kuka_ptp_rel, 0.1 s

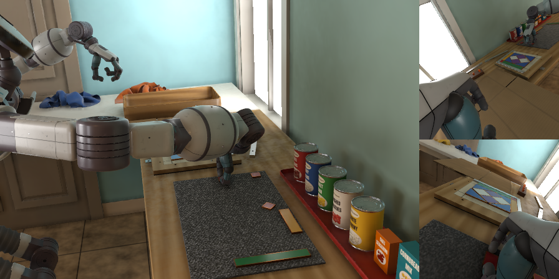R joints 130 49 -105 79 134 -67 -62, 787 -245 7, -17 3 -98, 12 99 1, 11, tips 25 34 134, 27 78 136, 9 54 90. L joints 149 104 -86 127 109 -76 5, 480 441 222, -7 -16 -98, -91 41 0, 19, tips 25 -31 133, 25 -86 135, 9 -54 93. Torso joints 293. Camera 448 -1509 641, 22 91 -35, 97 -26 -6

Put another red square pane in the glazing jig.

R: PTP_REL {A1 0.21, A2 0.00, A3 0.17, A4 0.07, A5 -0.05, A6 -0.23, A7 0.29}
R: GRIP(0.0)
R: SET_middle({middle_x 0.0, middle_y 0.0, middle_z -1.7})
L: GRIP(18.6)
